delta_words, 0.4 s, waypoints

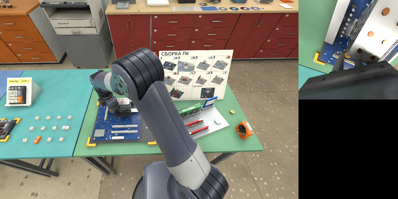R -211 631 426, 1 100 0, 72 -1 -70, 29. Base. Head 0 52. Camera 688, 0 79 62, 100 0 0

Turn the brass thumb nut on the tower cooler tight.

R right 0 ccw 51 B500500500
